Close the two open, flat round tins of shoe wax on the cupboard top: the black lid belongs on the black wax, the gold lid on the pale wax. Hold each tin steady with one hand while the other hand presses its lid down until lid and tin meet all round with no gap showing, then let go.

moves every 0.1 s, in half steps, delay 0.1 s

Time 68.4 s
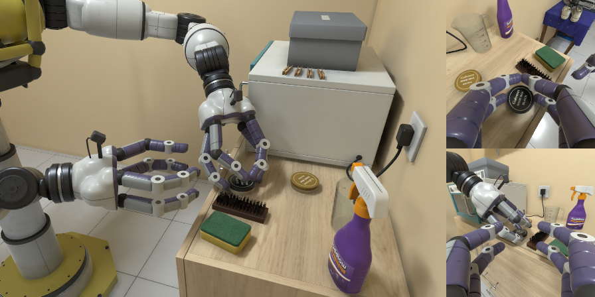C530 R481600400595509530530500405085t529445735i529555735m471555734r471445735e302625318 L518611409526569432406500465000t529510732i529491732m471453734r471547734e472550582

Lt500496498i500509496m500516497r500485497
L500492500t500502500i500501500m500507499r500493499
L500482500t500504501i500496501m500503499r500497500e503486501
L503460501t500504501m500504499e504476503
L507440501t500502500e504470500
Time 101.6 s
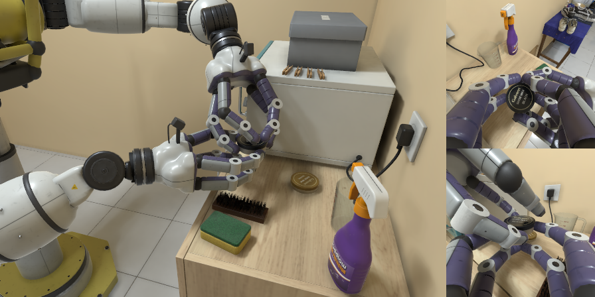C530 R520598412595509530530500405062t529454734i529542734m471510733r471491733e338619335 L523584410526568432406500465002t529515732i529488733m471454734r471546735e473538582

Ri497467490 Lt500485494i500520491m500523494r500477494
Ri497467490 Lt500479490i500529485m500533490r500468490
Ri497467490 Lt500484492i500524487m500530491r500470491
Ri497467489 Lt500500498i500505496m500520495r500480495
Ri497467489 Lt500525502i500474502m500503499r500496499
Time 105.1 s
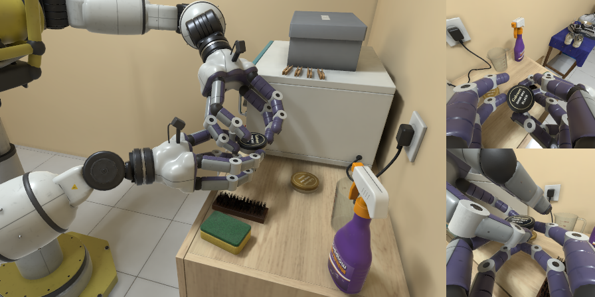C530 R520598412595509530530500405062t529454734i529542734m471510733r471491733e338619335 L523582411537559428411500454056t529542735i529460735m471452734r471550735e472541588

Ri497467490 Lt500494500i500505500
Ri497467489 Lt500494500i500505500
Ri497467489 Lt500495500i500505500
Ri497467490 Lt500495500i500505500m500500499
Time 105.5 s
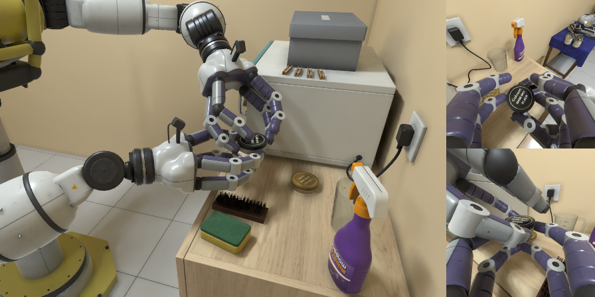C530 R520598412595509530530500405062t529454734i529542734m471510733r471491733e338619335 L523582411537559428411500454042t529534735i529466734m471451735r471550735e472541588

Ri497467490 Lt500495500i500505500
Ri497467490 Lt500495500i500505500
Ri497467490 Lt500495500i500505500
Ri497467490 Lt500495500i500505500
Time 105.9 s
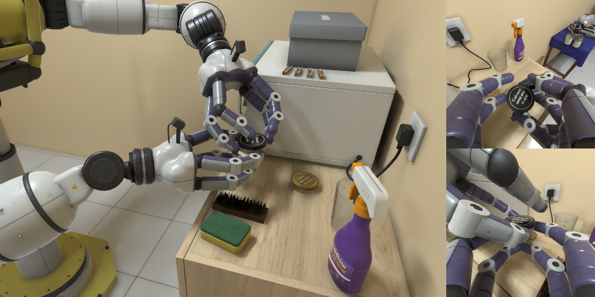C530 R520598412595509530530500405062t529454734i529542734m471510733r471491733e338619335 L523582411537559428411500454030t529528735i529472734m471451734r471550735e472541588

Ri497467490 Lt500495500i500505500
Ri497467490 Lt500495500i500505500
Ri497467490 Lt500495500i500505500
Ri497467490 Lt500495500i500505500
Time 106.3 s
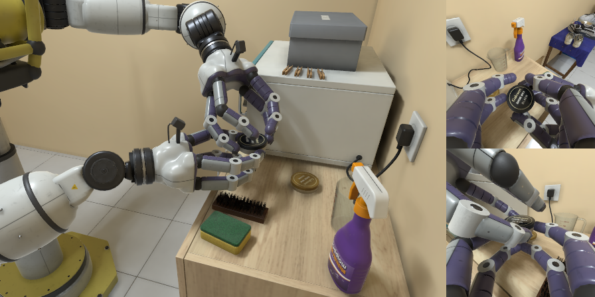C530 R520598412595509530530500405062t529454734i529542734m471510733r471491733e338619335 L523582411537559428411500454017t529521735i529478734m471451734r471550735e472541588

Ri497467490 Lt500495500i500505500
Ri497467490 Lt500495500i500505500
Ri497467490 Lt500495500i500505500
Ri496467490 Lt500495500i500505500
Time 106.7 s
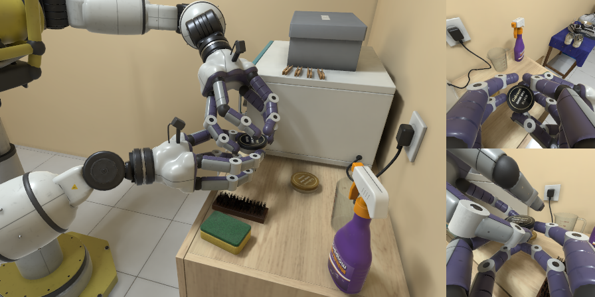C530 R520598412595509530530500405062t529454734i529542734m471510733r471491733e338619335 L523582411537559428411500454006t529515735i529483735m471451734r471550735e472541588

Ri496467490 Lt500495500i500505500
Ri496467490 Li500505500
Ri496467490 Lt500493497i500510496m500511499r500488498
Ri496467490 Lt500491496i500513494m500514498r500485497
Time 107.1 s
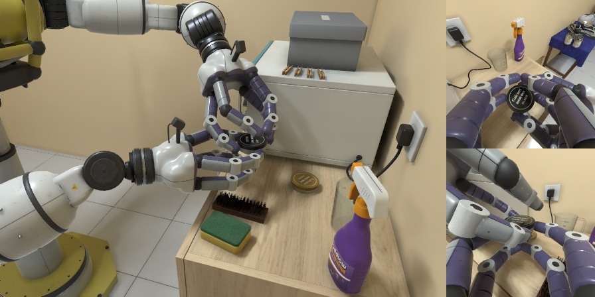C530 R520598412595509530530500405062t529454734i529542734m471510733r471491733e338619335 L523582411537559428411500454000t529510735i529488735m471451734r471550735e472541588

Ri496467490 Lt500497498i500504497m500505499r500494499
Ri496467490 Li500504498
Ri496467490 Li500503499m500502500
Ri496467490 Lt500498499
Ri496467490
Ri496467490 Li500504498
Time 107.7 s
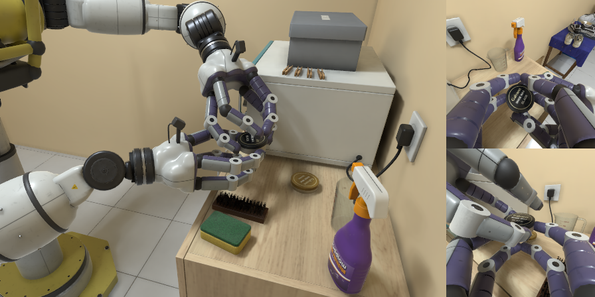C530 R520598412595509530530500405062t529454734i529542734m471510733r471491733e338619335 L523582411537559428411500454000t529511734i529488734m471454734r471547734e472541588

Ri496467490
Ri496467490
Ri496467490 Lt500498499
Ri496467490 Li500503499
Ri496467490
Ri496467490
Ri496467490
Ri496467490
Ri496467490
Ri496467490
Ri496467490
Ri496467490 Lt500499499
Ri496467490
Ri496467490
Ri496467490 Lt500498499
Ri496467490
Ri496467490
Ri496467490
Ri496467490
Ri496467490
Ri496467490
Ri496467490
Ri496467490
Ri496467490
Ri496467490
Ri496467490
Ri496467490
Ri496467490
Ri496467490
Ri496467490
Ri496467490
Ri496467490
Ri496467490
Ri496467490
Ri496467490
Ri496467490
Ri496467490
Ri496467490
Ri496467490
Ri496467490
Ri496467490
Ri496467490
Ri496467490
Ri496467490
Ri496467490
Ri496467490
Ri496467490
Ri496467490
Ri496467490
Ri496467490
Ri496467490
Ri496467490
Ri496467490
Ri495467490
Ri495467490
Ri495467490
Ri495467490
Ri495467490
Ri495467490
Ri495467490
Ri495467490
Ri495467490
Ri495467490
Ri495467490
Ri495467490
Ri495467490
Ri495467490
Ri495467490
Ri495467490
Ri495467490
Ri495467490
Ri495467490
Ri495467490
Rt501524493i495467490
Ri495467490
Ri495467490
Ri495467490
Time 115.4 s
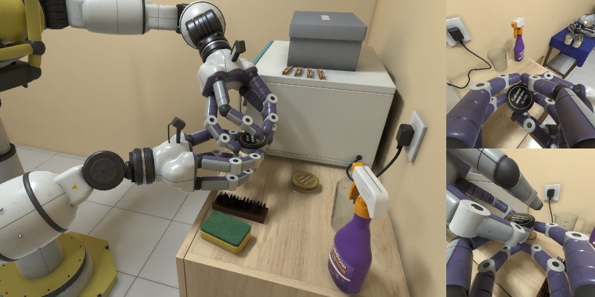C530 R520598412595509530530500405062t530454734i529542734m471510733r471491733e338619335 L523582411537559428411500454000t529511734i529488734m471454734r471547734e472541588

Ri495467490
Ri495467490
Ri495467490
Ri495467490
Ri496467490
Ri496467490
Rt500520495i496472492m500473487r500526487
Rt500508498i498488497m500489495r500511495
Rt500499500i500501500m500501500r500499500
Rt500497500i500503500m500503500r500497500
Rt500496500i500504500m500504500r500496500
Rt500486500i500514500m500523500r500477500
Rt499480500i500519500m500540501r500460501
Rt499488500i500512500m500537501r500462501
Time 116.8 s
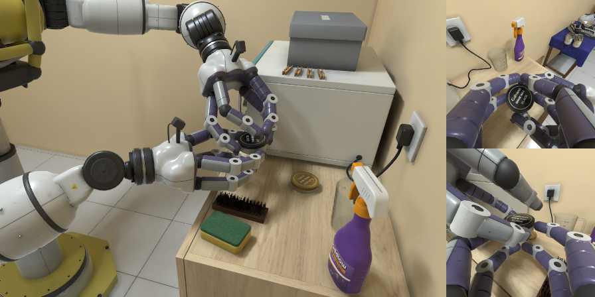C530 R520598412595509530530500405075t530448734i529548734m471517733r471484733e338619335 L523582411537559428411500454000t529511734i529488734m471454735r471547734e472541588

Rt499499500i500502500
Rt500508500i500495500m500509500
Rt500509500r500497500
Rt500507500
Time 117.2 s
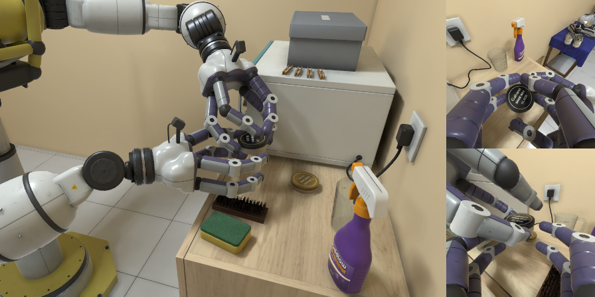C530 R520598412595509530530500405094t529438734i529558734m471553734r471447734e338619335 L523582411537559428411500454000t529511734i529488734m471454735r471547734e472541588

hold
hold
hold
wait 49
R478500493t500493500i500507500m500508500r500492500
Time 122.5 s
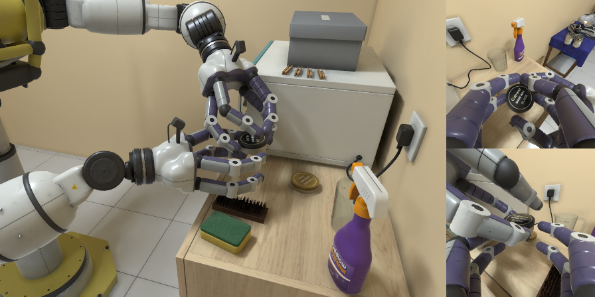C530 R520598412595509530530500405085t529445734i529555734m471554734r471446734e338619335 L523582411537559428411500454000t529511734i529488734m471454735r471547734e472541588

R457500486t500487500i500512500m500514500r500486500e466506473
R430498477 L497498499
R415496474
R401492470 L500500500
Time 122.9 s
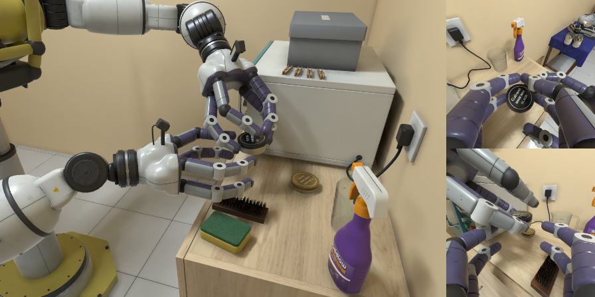C530 R510598409595509530530500404108t529433734i529566734m471566735r471434735e332621330 L523582411537559428411500454000t529511734i529488734m471454735r471547734e472541588

R398486467e415506447
R406478470e423496445 L500506500
R415472474498496501500e433484444 L500516500
R446474492492488506500e478454435 L496534497
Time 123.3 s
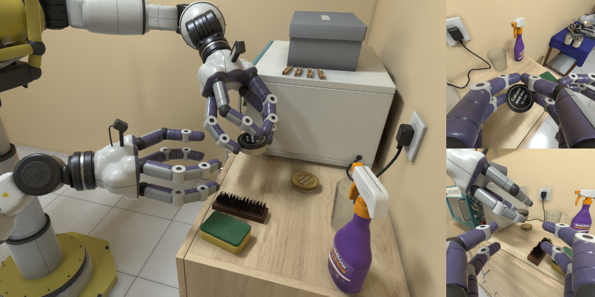C530 R489595403595509530530500405110t529432734i529567734m471568734r471432734e315623321 L523583411537559428411500454000t529511734i529488734m471454735r471547734e472542588

R485480510483480511500e527420426 L494552496
R509482518479476515500e556396422 L492574497
R510478515478474518500e561386426 L490582498
R508476512478474518500e561386435 L489578497
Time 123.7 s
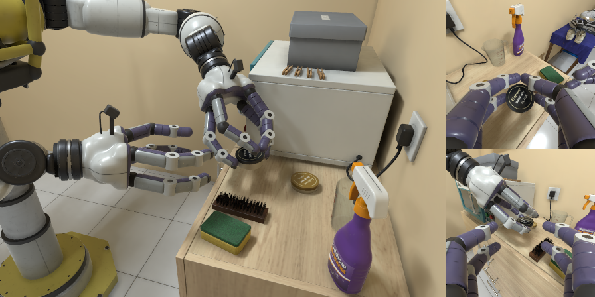C530 R486591405590519539541492409110t529432734i529567734m471568734r471432734e316611309 L522595411537559428411500454000t529511734i529488734m471454735r471547734e471546587

R509474509478474518500e562386446 L490578498
R512476510478474518500e564384454 L492560497
R511472508478474518500e565378460 L493542499
R512474505477474521500e566378471 L496526500
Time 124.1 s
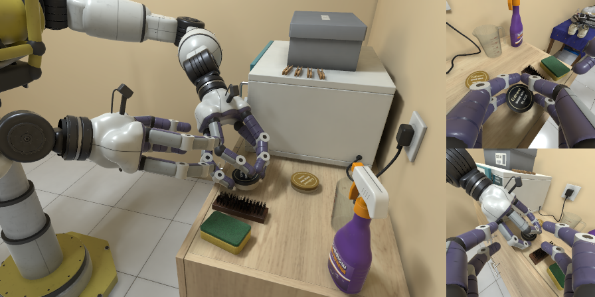C530 R487587407580536549556484419110t529432734i529567734m471568734r471432734e327591299 L520609410537559428411500454000t529511734i529488734m471454735r471547734e470555587

R512474505479474520500 L498518501t500499499i500502499
R513472507478474518500 L500508500t500508500i500493500m500502499r500497499
R513476507476474519500 L498504501t500521501i500477501m500501500r500498500
R514476506476476519500 Lt500529501i500467501m500501500r500499500
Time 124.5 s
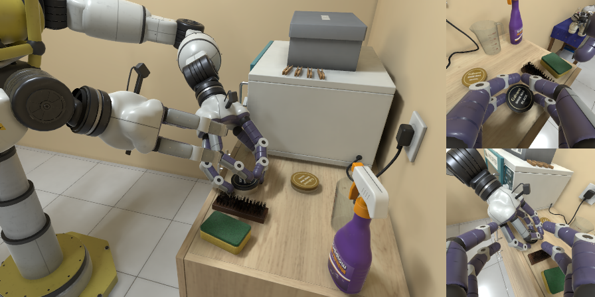C530 R489583409566552554571480433110t529432734i529567734m471568734r471432734e340571295 L520612410537559428411500454003t529515734i529485734m471454734r471547734e469557587

R515476508476476519500 Lt500528500i500472500m500501500
R516478510478478518500 Lt500517500
R518478509478478518500
R519484511477478516500 Lr500498500
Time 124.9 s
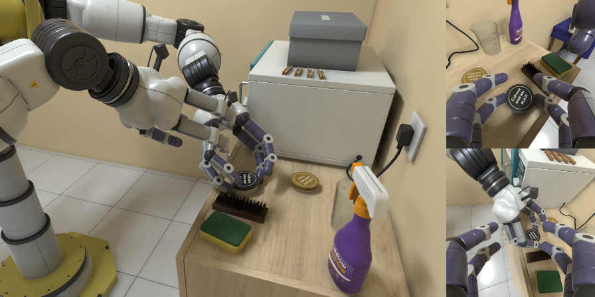C530 R491579410549568555584480450110t529432734i529567734m471568734r471432734e353556300 L520612410537559428411500454066t529546734i529454734m471453735r471547734e469557587

R522486511475478517500
R524490512475478517500 Lt500499500i500501500
R526496516475478517500 Lm500502500r500498500
R523504515474480515500 Lr500497500
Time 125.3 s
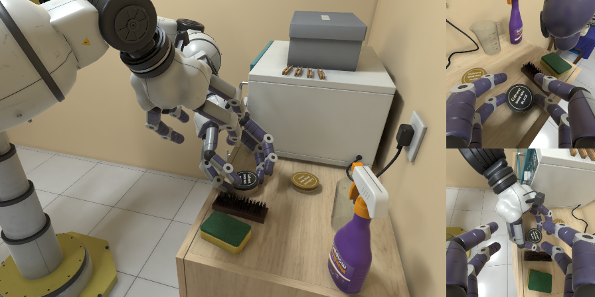C530 R494577412531580551594484468110t529432734i529567734m471568734r471432734e368544312 L520612410537559428411500454067t529546735i529454734m471453735r471547735e469557587

R523510515474480515500
R522514516473480514500
R520520517473480514500e555448589 Lr500497500
R514522515475480513500e551450591 Lm500503500e500500500
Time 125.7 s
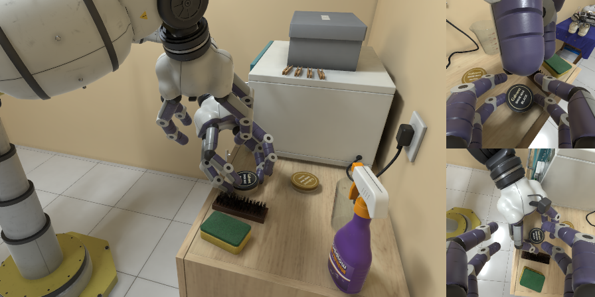C530 R498580415512591540599492489110t529432734i529567734m471568734r471432734e384531333 L520612410537559428411500454066t529546735i529454734m471453735r471547735e469557587

R514520513477482512500
R512514510480486510500 Lm500503499
R508512507483492506500 Lr500496499
hold
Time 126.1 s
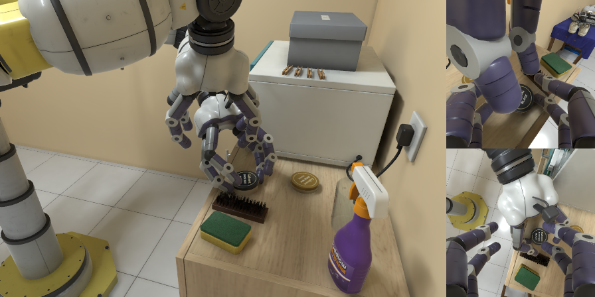C530 R499583417500595531600500501110t529432734i529567734m471568734r471432734e391526346 L520612410537559428411500454066t529546735i529454734m471454735r471547735e469557587

R501504502495500498500
hold
Lm500504499
hold
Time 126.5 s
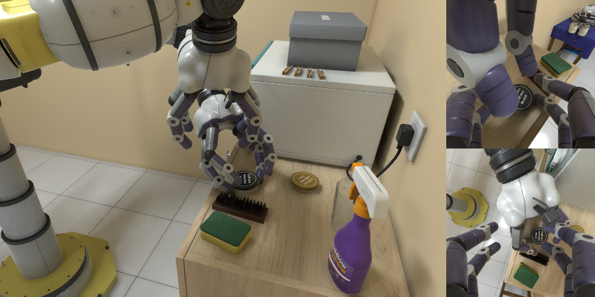C530 R499584417500596528600500501110t529432734i529567734m471568734r471432734e392524350 L520612410537559428411500454066t529546735i529454734m471453734r471546735e469557587

Lm500504500r500496499
hold
L502500499
L503500501t500502500i500498500m500502500r500498499
hold
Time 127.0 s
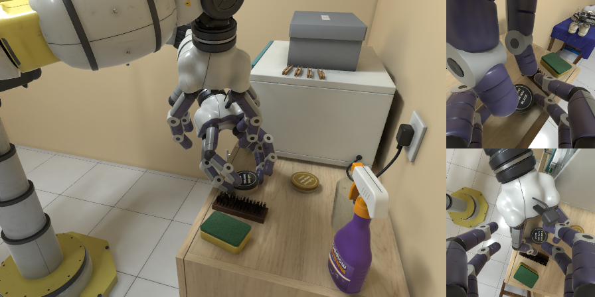C530 R499584417500596528600500501110t529432734i529567734m471568734r471432734e392524350 L520612410537559428411500454066t529546735i529454734m471454735r471546735e469557587

L504500503
Lm500501499
L503500501t500501500i500498500m500499499r500499500
L503500501r500500499
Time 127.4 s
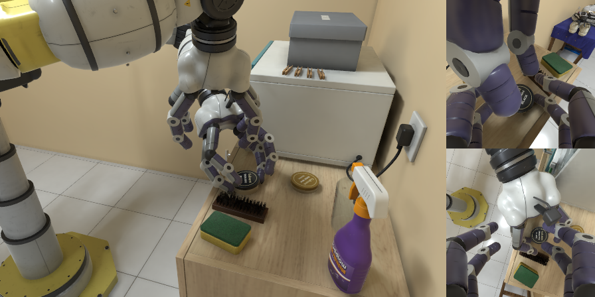C530 R499584417500596528600500501110t529432734i529567734m471568734r471432734e392524350 L520612410537559428411500454069t529548735i529453734m471454735r471547734e469557587

Li500499500m500499500r500501500
L503498501m500499500
Lt500502500i500498500m500497500r500502500
L503500501r500503500
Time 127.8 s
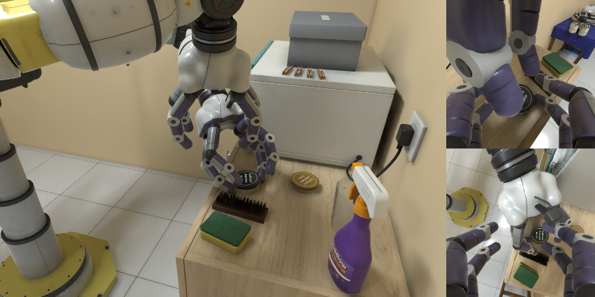C530 R499584417500596528600500501110t529432734i529567734m471568734r471432734e392524350 L521612410537559428411500454071t529548735i529451734m471452734r471548734e469556587

L503500501t500503500i500497500m500496500r500504500
L504500503
L504500503
hold
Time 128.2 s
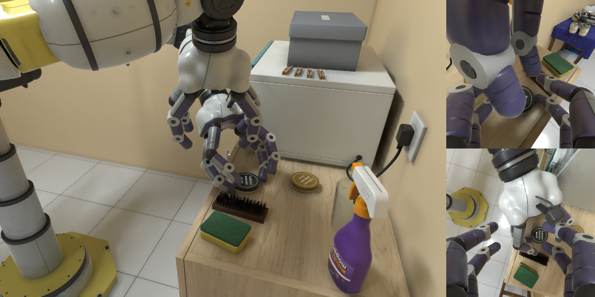C530 R499584417500596528600500501110t529432734i529567734m471568734r471432734e392524350 L521612411537559428411500454076t529551735i529449734m471449734r471551734e469556587

hold
hold
Lt500498500i500502500m500502500r500498500
Lt500494499i500508499m500507499r500493499
Lt500490498i500514498m500514498r500486498
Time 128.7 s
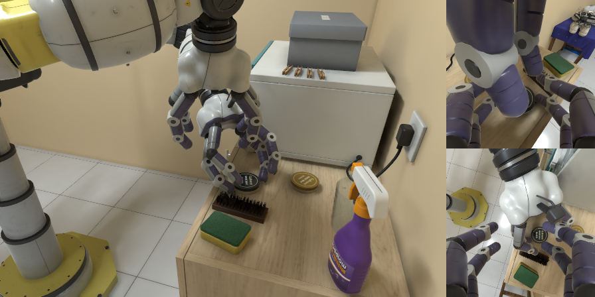C530 R499584417500596528600500501110t529432734i529567734m471568734r471432734e392524350 L521612411537559428411500454075t529551735i529449734m471449734r471551734e469556587

Lt500485497i500521496m500521496r500479496
L498500501
Lr500481496
hold
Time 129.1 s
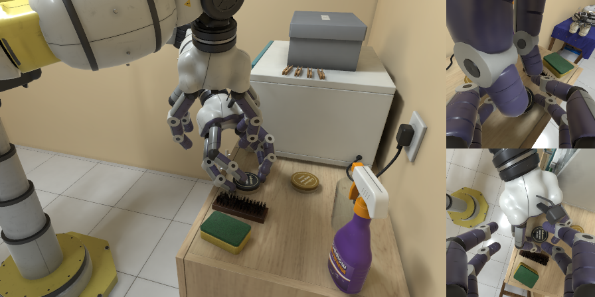C530 R499584417500596528600500501110t529432734i529567734m471568734r471432734e392524350 L521612411537559428411500454039t529535732i529470731m471453734r471547734e469556587

hold
Li500499500r500482496
Lt500501500m500517496
Lm500517497r500483497
Li500499500m500516497
Li500501500m500517496r500482496
Lt500499500m500518496
Lr500481496
hold
Lr500482496
Lt500501500i500499500m500517496
Li500498500r500483496
Lm500516496r500484496
Li500499500r500483496
Lt500499500i500501500m500518496r500482496
hold
Li500502500
hold
Li500501500
Lt500501500i500499500m500517497r500483496
Li500498500m500516497
Lr500484496
Lr500483496
Lt500499500i500501500m500518496r500482496
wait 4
Lt500501500i500499500m500517496r500483496
hold
Lm500516496r500484496
Lm500517496r500483496
Lt500499500i500501500m500518496r500482496
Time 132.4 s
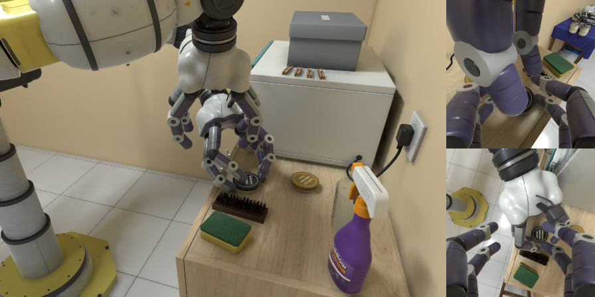C530 R499584417500596528600500501110t529432734i529567734m471568734r471432734e392524350 L521612411537559428411500454038t529535732i529471730m471453734r471547734e469556587

hold
hold
hold
hold
Lt500501500i500499500m500517496r500483496
hold
Li500498500m500516497r500484497
Li500499500m500517496r500483496
Lt500499500i500501500m500518496r500482496
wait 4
R506528504 Lt500501500i500499500m500517496r500483496
R511556508498500501500 Lm500516496r500484496
R509576509 Li500498501m500516497r500484497
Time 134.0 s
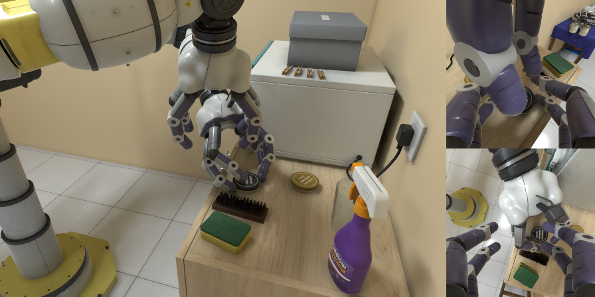C530 R500585417500596528600500501110t529432734i529567734m471568734r471432734e392525350 L521612411537559428411500454038t529535732i529471730m471453734r471547734e469556587

R505572504 Li500499500m500517496r500483496
R500566500e495532491 L500500500t500499500i500501500m500518496r500482496
R500566500e491532487 Li500502499
R502558499e493528490
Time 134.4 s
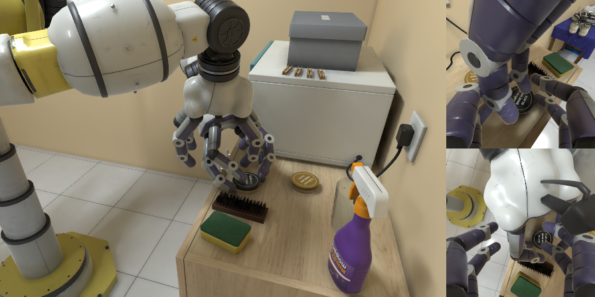C530 R501600418499596527600501501110t529432734i529567734m471568734r471432734e393533352 L521612411537559428411500454040t529536732i529469731m471453734r471547734e469556587

R499546498
R501538497 Li500499500m500517496
R500538500 Lt500501500r500483496
R497544499 Lm500516497
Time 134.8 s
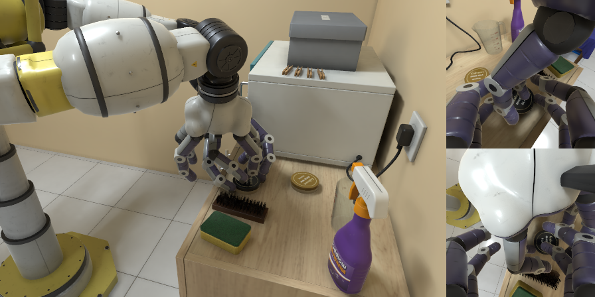C530 R501610418500596527600500501110t529432734i529567734m471567734r471432734e392538351 L521612411537559428411500454038t529535732i529471730m471453734r471547734e469557587

R496550497m500503502
R496548497m500504503 Lm500517496
Rm500505504 Lt500499500i500501500m500518496r500482496
Rm500506505
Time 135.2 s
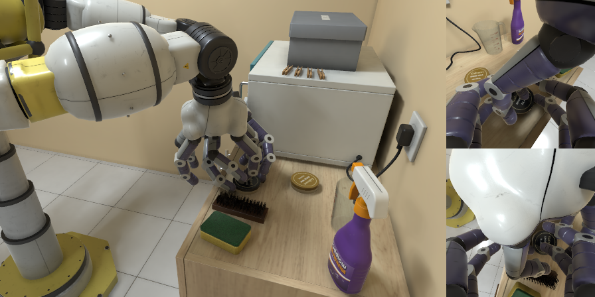C530 R502612419506597525600493501110t529432734i529567734m471564731r471432734e390539347 L521612411538558428411500454040t529536732i529470730m471453734r471547734e469557587

Rm500507505 Lm500519496
R497534495m500508506 Lm500518496
R498506496m500509506 Lt500501500i500499500r500483496
R498474496 Lm500517496r500484496
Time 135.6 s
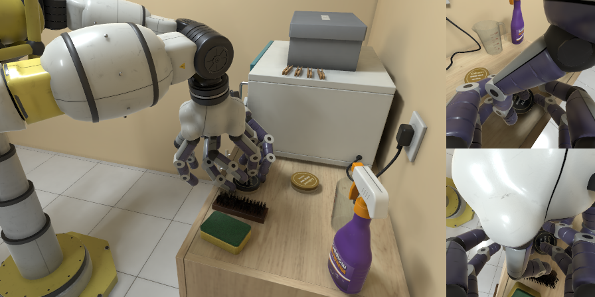C530 R501612419508597525600492501110t529432734i529567734m471564732r471432734e390539346 L521612411538558428411500454038t529535732i529471730m471453734r471547734e469557587

R501448497m500509503e519464542 Li500498501
R501426502m500502499e515452533 Li500499500r500483496
R499414503m500497497e508448520 Lt500499500i500501500m500518496r500482496
R498416501m500495497
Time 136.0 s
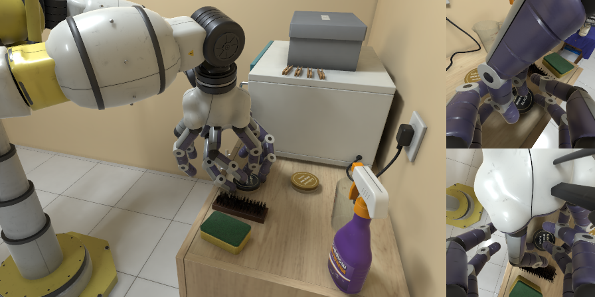C530 R501602418501596527600499501110t529432734i529567734m471573737r471432734e392534350 L521612411537559428411500454040t529536732i529469731m471453734r471547734e469556587

R495420494
R488432490
R492460493 Lt500501500r500483496
Li500499500m500517496
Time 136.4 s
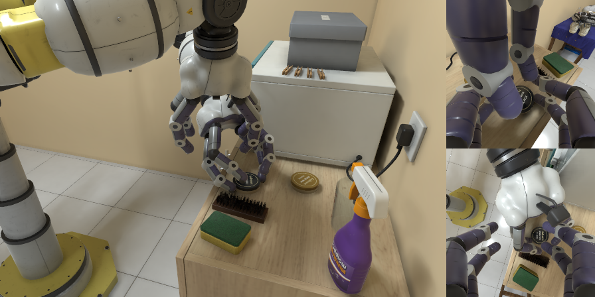C530 R500586417500596527600500501110t529432734i529567734m471568735r471432734e392525350 L521612411537559428411500454038t529535732i529471730m471453734r471547734e469556587

Lm500516496r500484496
hold
Lt500499500i500501500m500518496r500482496
hold
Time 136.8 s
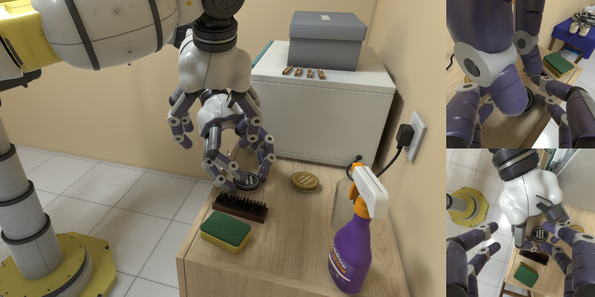C530 R499584417500596527600500501110t529432734i529567734m471568735r471432734e392524351 L521612411537559428411500454040t529536732i529470730m471453734r471547734e469556587

R500498491 Lt500501500i500499501m500516497r500484497
R497494477 Lt500509502i500489503m500506499r500494499
R495488455502500499500 Lt500517502i500478503m500496500r500504500
R493482434e484490459 Lt500518502i500477503m500492500r500508500
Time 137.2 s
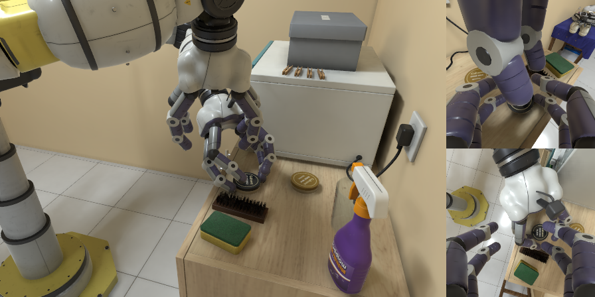C530 R499583414500596527600500501110t529432734i529567734m471568735r471432734e392524349 L521612411537559428411500454049t529540733i529465732m471452734r471548734e469556587

R493478416e478484453 Lt500512501m500492500r500509500
R492474405 Lm500494501
R491476417 Lm500497501r500503501
R492482432 Lm500500501r500500501
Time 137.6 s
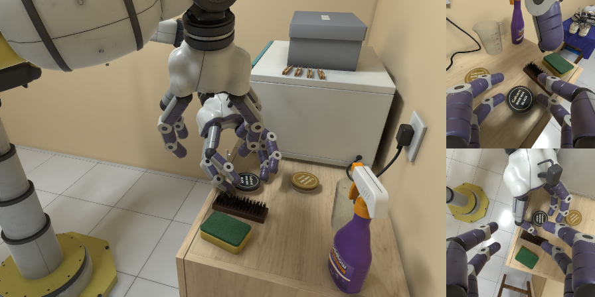C530 R497578395501596528600499501110t529432734i529567734m471568735r471432734e386522338 L521612411537559428411500454084t529555734i529446734m471444735r471556734e469556587

R497490459 L498496501i500499500m500501500r500499500
L498486505
R499500498 L494472510
L489460514
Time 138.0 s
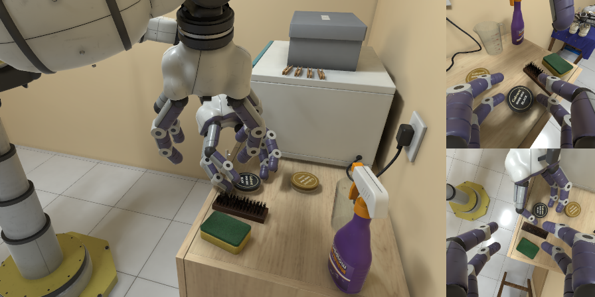C530 R497576389500596529600500501110t529432734i529567734m471568735r471432734e385521336 L521610412538559428411500454084t529555734i529445734m471444735r471555734e469556588

L477458521
L464464530
L446472539
L434476543e486488548
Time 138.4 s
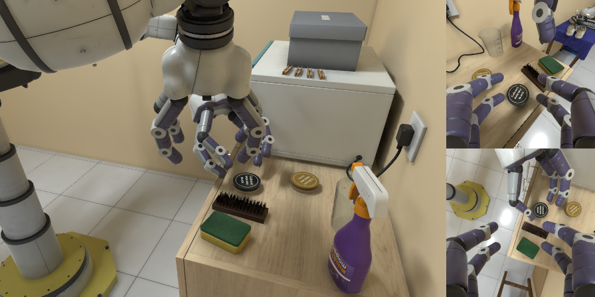C530 R497577390500596528600500501110t529432734i529567734m471568735r471432734e385521336 L513601418538558428411500453085t529555734i529445734m471445735r471555734e468553596

L440482540e487486545
L449486533
L468494521
hold
